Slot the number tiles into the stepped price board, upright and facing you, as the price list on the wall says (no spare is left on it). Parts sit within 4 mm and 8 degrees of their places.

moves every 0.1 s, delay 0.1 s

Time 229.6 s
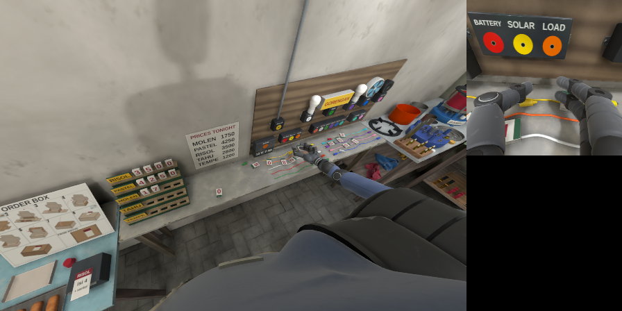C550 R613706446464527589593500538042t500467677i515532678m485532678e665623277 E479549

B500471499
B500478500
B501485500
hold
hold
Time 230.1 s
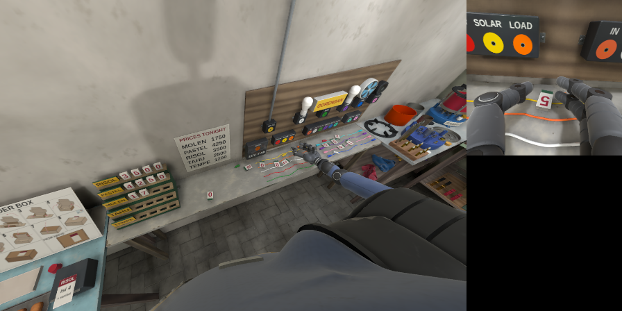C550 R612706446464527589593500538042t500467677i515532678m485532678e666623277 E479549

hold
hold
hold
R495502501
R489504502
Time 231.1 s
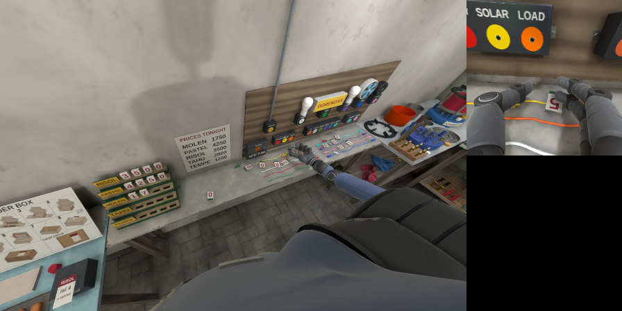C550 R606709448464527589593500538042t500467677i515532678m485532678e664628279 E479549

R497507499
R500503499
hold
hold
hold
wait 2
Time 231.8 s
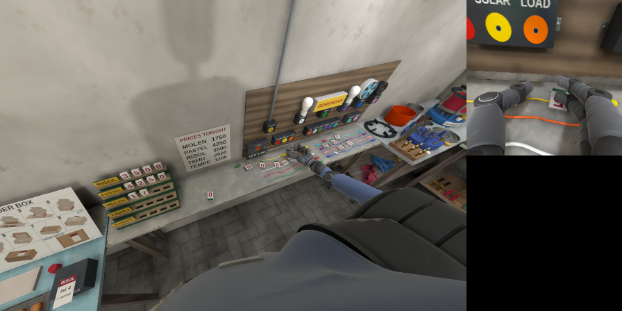C550 R605712448464527589593500538042t500467677i515532678m485532678e661632280 E479549

R500497499
R501497499
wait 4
R499499499
R500500497
R501501493
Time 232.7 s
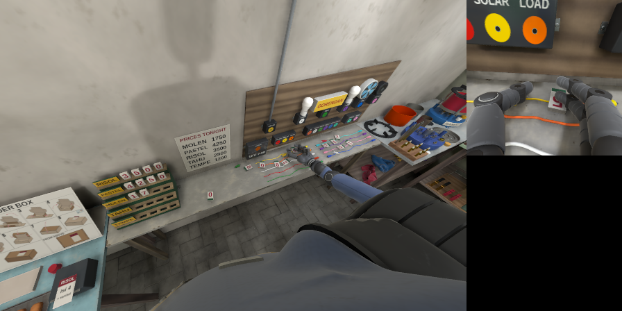C550 R605712448464527589593500538042t500467677i515532678m485532678e661631280 E479549

R503501489
R506501484
R507501481
R507501480
R506501482m500500499
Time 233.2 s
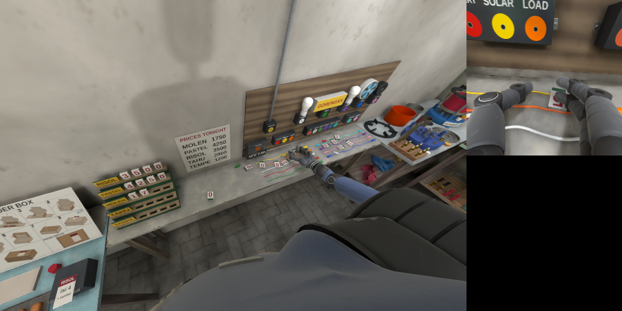C550 R608712443464526589593500538042t500467677i515532678m485532678e663630276 E479549

R505501486
R502501490
hold
hold
hold
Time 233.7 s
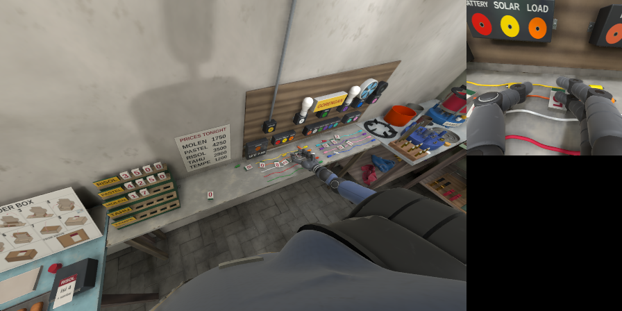C550 R610713437464526589593500538042t500467677i515532678m485532677e665628272 E479549

hold
R499498498m500500501
R499496498499499500500
R500492499500498500500m500500501
R500488500501497498500
R501486502502492495500
R502487504503486492500
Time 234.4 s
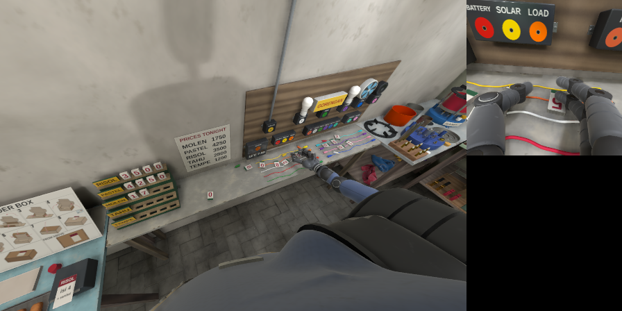C550 R610710437462527588592498540042t500467677i515532678m485532678e667625272 E479549

R504490506505480488500e510469533
R504493507506476485500
R505494508506474484500
R505495507506474484500
R504495505505477486500
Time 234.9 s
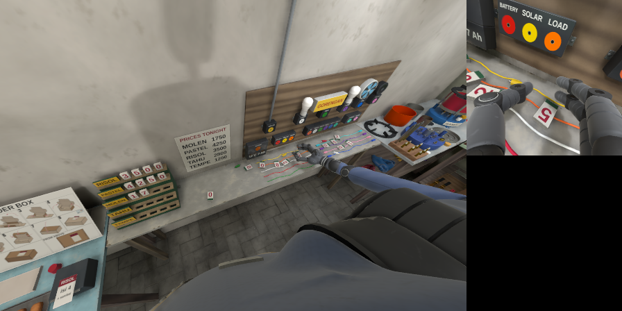C550 R611707440439531573569475568042t500467677i515532678m485532678e671610288 E479549

R502495503504480488500
R501495502504482489500
R502495502504483489500
R502496502505484489500
R503495502505484489500e490498524
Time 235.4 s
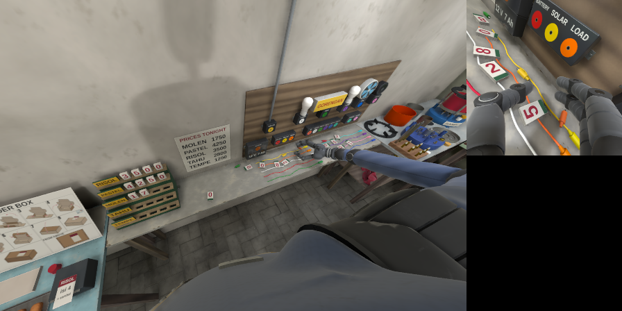C550 R612706442424540551533456584042t500467677i515532678m485532678e670599304 E479549

R502495500505484490500e489501523
R502495499505485490500e489500524
R502495499505485489500e488498525
R502496498505484489500e486498527
R501496497506484488500e486500528
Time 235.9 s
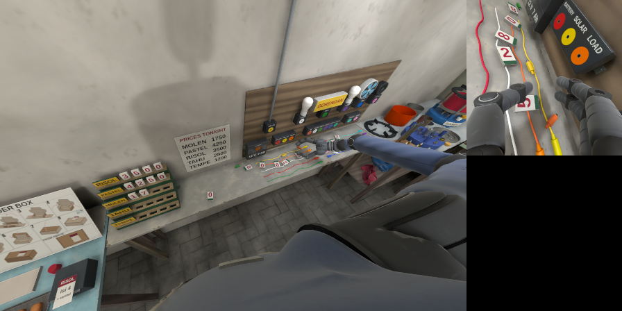C550 R614705442421551533499444583042t500467677i515532678m485532678e666596315 E479549

R501496497506484488500e485499527
R500495496506483487500e483499527
R499495496506482486500e482499528
R499495496506482485500e484495527
R499496496506482484500
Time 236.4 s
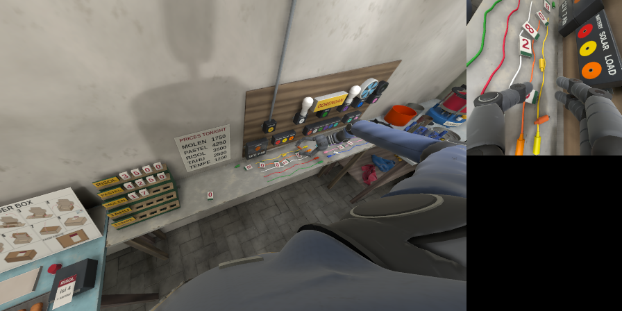C550 R616704441426565517463439570042t500467677i515532678m485532678e661593325 E479549

R499496496506480483500
R498497496506479481500
R498499497506478480500
R498500497506477479500
R497501498506476478500
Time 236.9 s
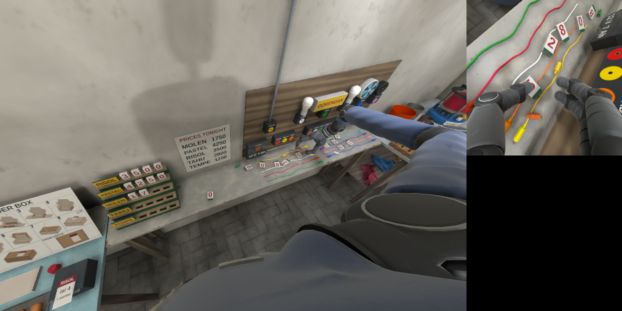C550 R617704439446584503425450543042t500467677i515532678m485532678e657586334 E479549

R495503499506477478500
R494506500505477478500
R494509500505478479500
R494510501505480481500
R495510500504483484500
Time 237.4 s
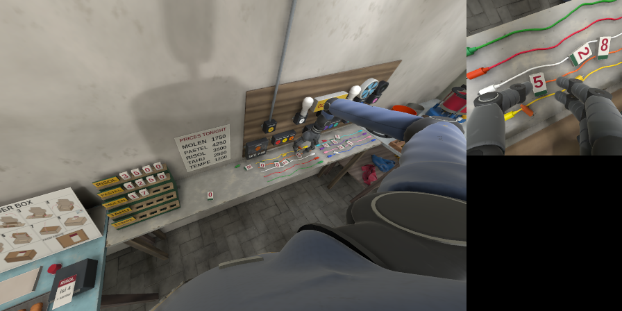C550 R617707439482598497402482501042t500467677i515532678m485532678e652584342 E479549

R496507500503489489500
R497504499502494493500
hold
hold
R500499499500500500500
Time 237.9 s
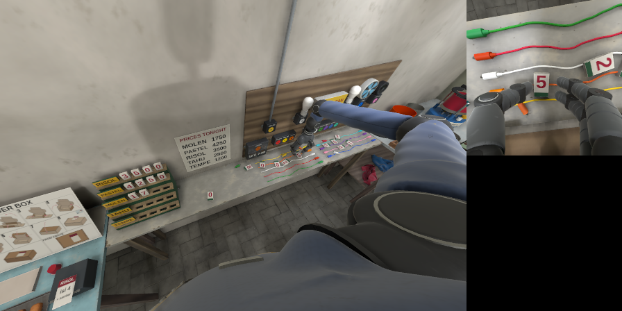C550 R616711439500600499402500482042t500467677i515532678m485532678e649585344 E479549

hold
hold
hold
R503500496500498500500
R506503495501497500500
R505507496
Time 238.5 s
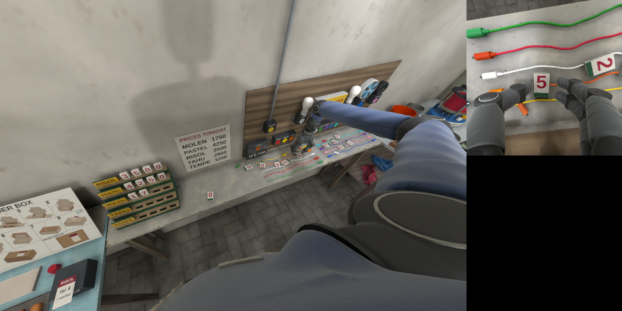C550 R616712439500600499402500481042t500467677i515532678m485532678e649585344 E479549

R502510497t500501500i500499500m500499500
R499509499t500504499i500496499m500496499
R499506499t500501500i500499500m500499500
R499502499t500501500i500499500m500499500
hold
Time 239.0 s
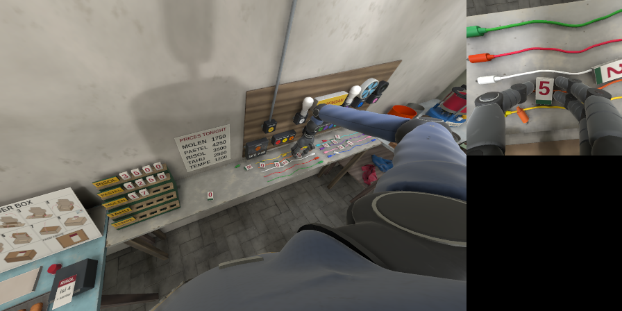C550 R618717438500600500402500479037t500469676i515529678m485530678e649587344 E479549

Rt500503500i500496500m500496500
Rt500504500i500495500m500495500
Rm500495500
Rt500504500i500495500m500495500
Rt500499500i500495500m500499500
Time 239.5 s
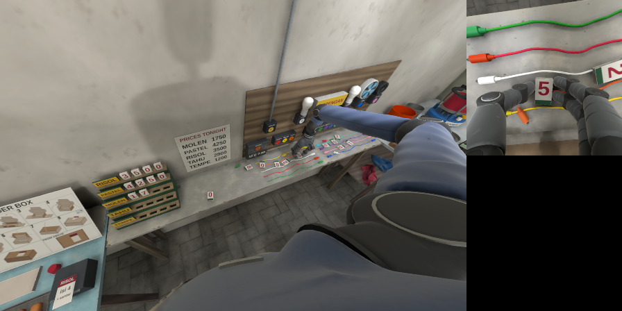C550 R618716438500600500402500479032t500471676i515526678m485526678e649587344 E479549

Rt500505499i500496499m500496499
Rt500511496i500493497m500492497
Rt500517494i500490496m500489496
hold
Ri500490497m500489497
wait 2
R499495498
R499490498
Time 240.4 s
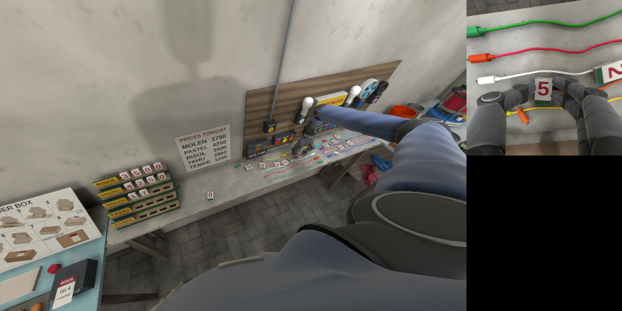C550 R618717438500600500402500479028t500473676i515524677m485524678e649587344 E479549

R499484499
R499481499
R500482499
R499486499
R499492499
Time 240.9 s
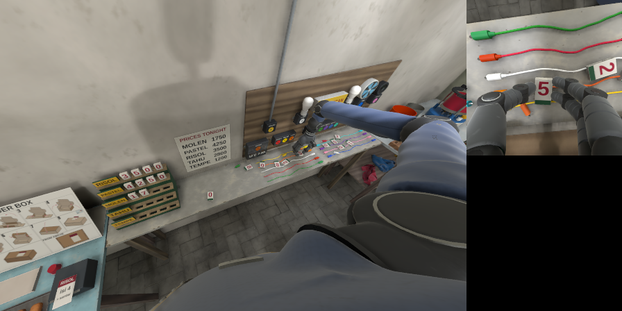C550 R618710438500600500402500479028t500473676i515524678m485524678e651584343 E479549

hold
hold
hold
hold
B499508500
B497522500
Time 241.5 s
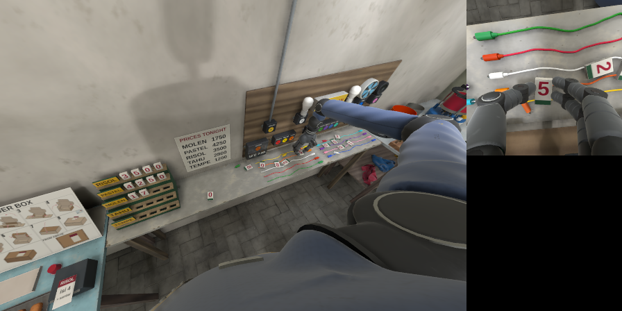C550 R618709438500600500402500479028t500473676i515524678m485524678e651583343 E479549

B495537500
B494549500
B494556500
B494558500
B494553501
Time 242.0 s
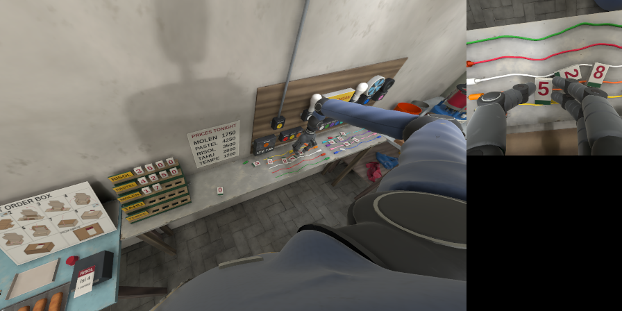C550 R617708438500600500402500479028t500473676i515524678m485524678e651583342 E479549

B495545501
B496532501
B497516501
hold
hold
